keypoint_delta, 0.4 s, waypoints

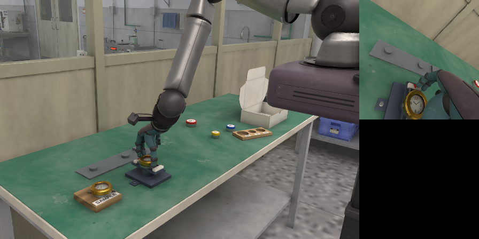R -87 434 925, 0 100 0, -53 0 85, 69, tips 15 5 124, 24 88 126, 7 89 126, -10 40 66, -21 39 59. Base. Camera 1303, 1 31 95, 100 -4 0

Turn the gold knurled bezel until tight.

R501500499547500573455501421t500500500m500500500r500500499l500500500 B500500500
